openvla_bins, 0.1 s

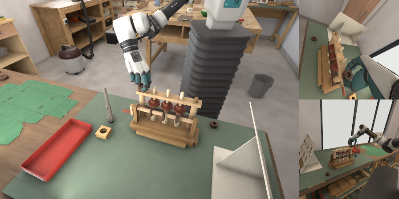R -31 -59 646, -1 76 65, 50 57 -66, 27, tips 14 26 124, 25 67 126, 7 69 126, -9 41 58, -21 40 52. Base. Camera 607, 1 -76 -65

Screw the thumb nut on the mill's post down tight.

129 128 128 127 154 149 33 128 126 129 128 128 128 128 129 128 127 129 127 128 128 128 128 128 128
